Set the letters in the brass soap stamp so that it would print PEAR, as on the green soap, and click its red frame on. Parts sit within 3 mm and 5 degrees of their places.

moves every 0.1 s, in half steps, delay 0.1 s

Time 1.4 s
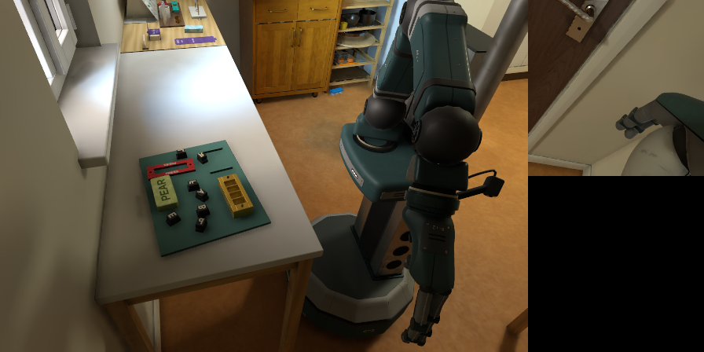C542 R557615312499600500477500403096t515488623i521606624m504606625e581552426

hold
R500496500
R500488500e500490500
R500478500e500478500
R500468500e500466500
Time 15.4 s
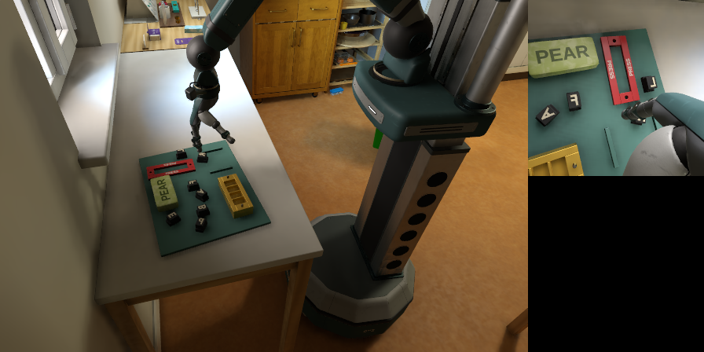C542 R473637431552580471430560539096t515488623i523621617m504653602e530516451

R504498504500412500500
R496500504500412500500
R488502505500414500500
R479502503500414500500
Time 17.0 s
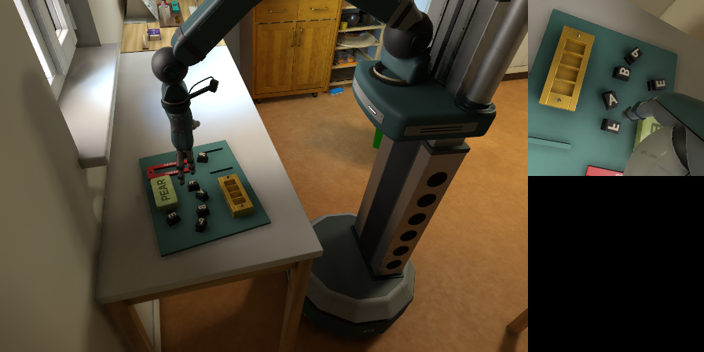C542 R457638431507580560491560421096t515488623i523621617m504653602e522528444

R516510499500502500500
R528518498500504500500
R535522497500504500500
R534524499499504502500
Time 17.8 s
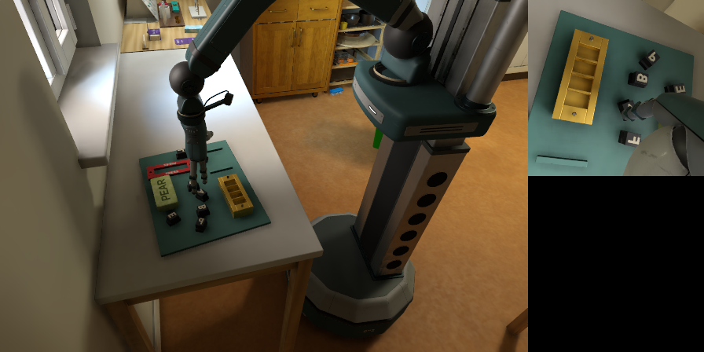C542 R465646430509580559488560421096t515488623i523621617m504653602e523527442

R499528502
R500526500
R500520500
R503514499500502500500
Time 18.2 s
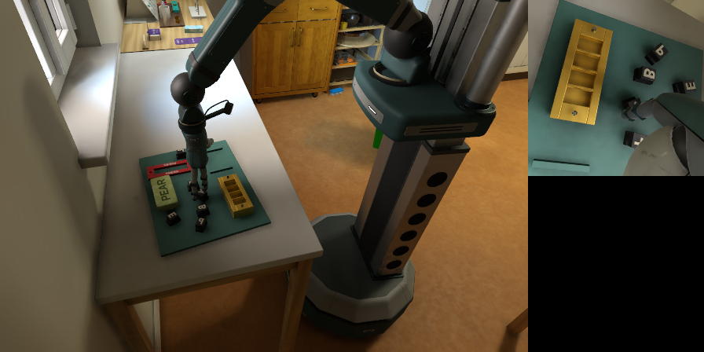C542 R464652430509580559488560421096t515488623i523621617m504653602e521531442

R511508496500518500500
R521502490500540500500
R532500485500562500500
R541500480500580500500
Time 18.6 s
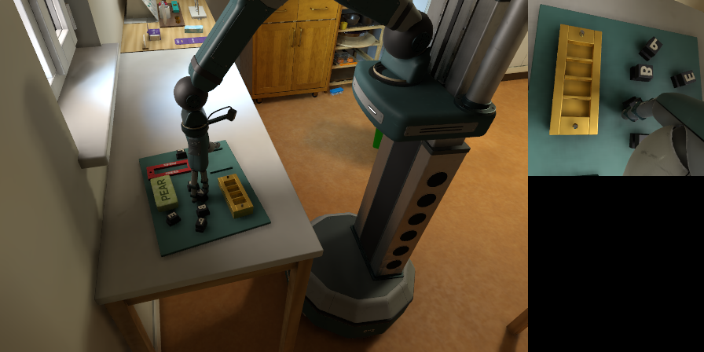C542 R468654429521580556471560425096t515488623i523621617m504653602e520532441

R542500474500588500500
R537498465500588500500
R532500458500588500500
R525500454500588500500
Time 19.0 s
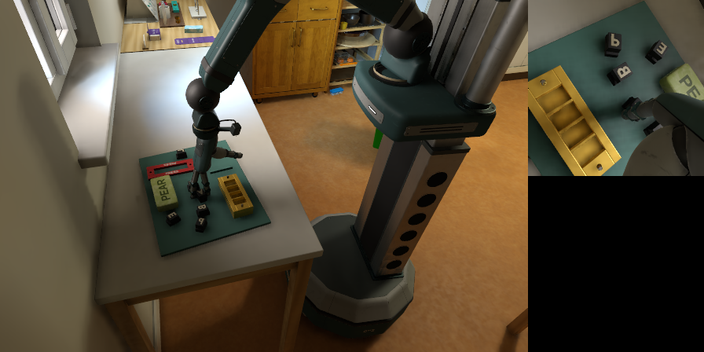C542 R478654421551580531432560458096t515488623i523621617m504653602e523528440

R515498452500590500500
R505500449500590500500
R496500449500588500500
R489500450500590500500
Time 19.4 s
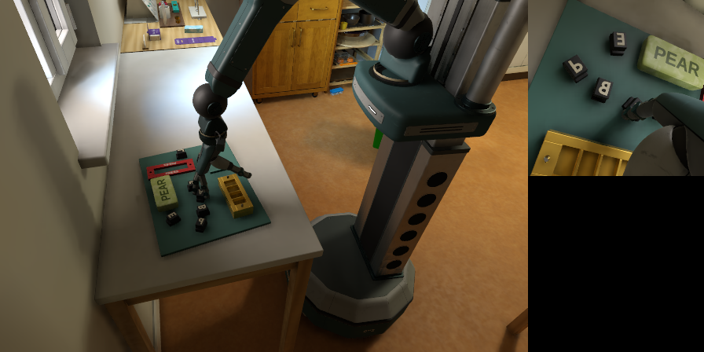C542 R481654409560580492421560510096t515488623i523621617m504653602e525527437

R481500453500590500500
R475500456500588500500
R470500465500580500500
R470500474500570500500
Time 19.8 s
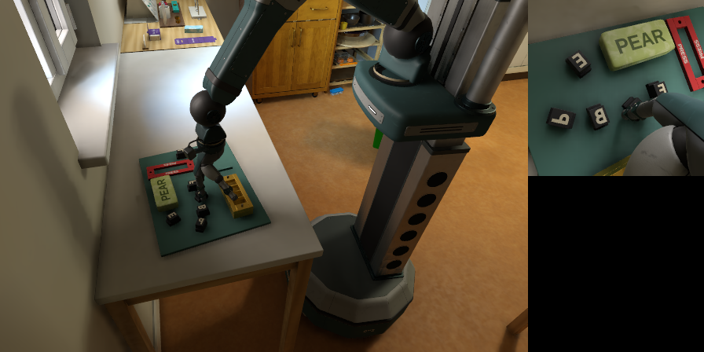C542 R475654397542580457444560557096t515488623i523621617m504653602e526529433

R471500481500558500500
R476500486499548502500
R482500491499536502500
R488500496500524500500
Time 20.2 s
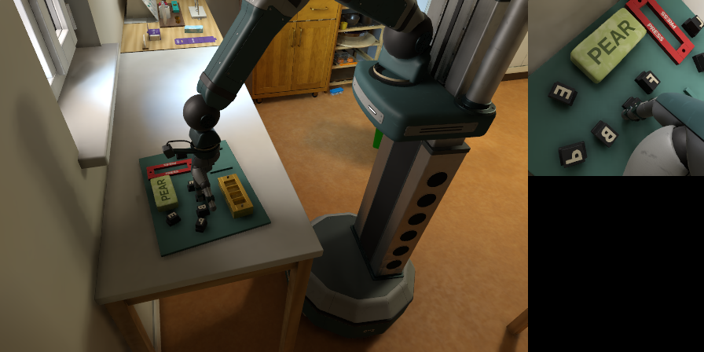C542 R469654393521580444472560575096t515488623i523621617m504653602e525531431

R497498501500506500500
R505498503500488500500
R513496504500474500500
R519494507500466500500
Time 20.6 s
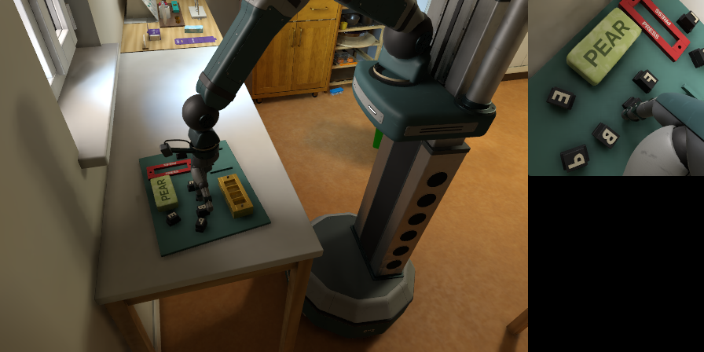C542 R469654393521580444472560575096t515488623i523621617m504653602e525531430

R521480512500460500500
R520464514500458500500
R517452511500468500500
R511448505500478500500
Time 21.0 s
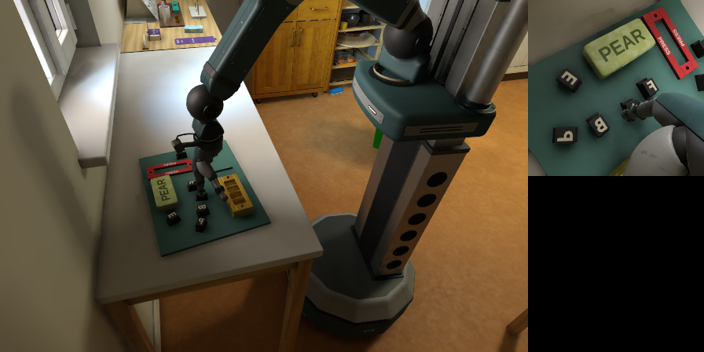C542 R474648396536580452451560563096t515488623i523621617m504653602e527527432

R513458502500468500500
R520470501501448498500
R523480498501434498500
R521486497500428500500
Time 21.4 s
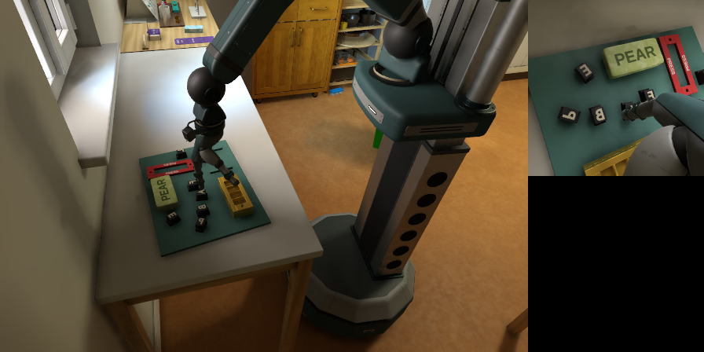C542 R478640397549580466434560546096t515488623i523621617m504653602e531521434

R517492497500426500500
R512496499500426500500
R504500500500432500500
R500502500500440500500
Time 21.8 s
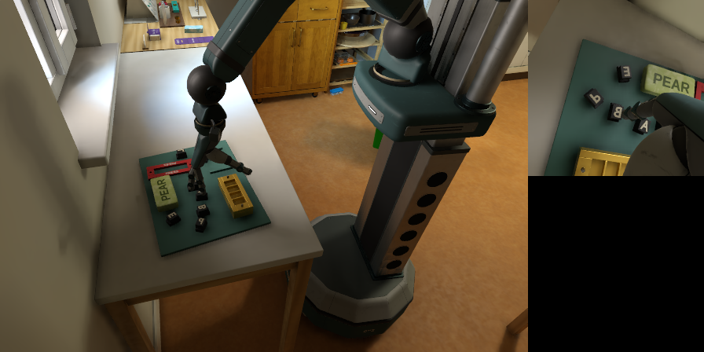C542 R482638397560580497420560504096t515488623i523621617m504653602e532520433

R498504499500452500500
R498502499500466500500
R499500502500482500500
R499500502
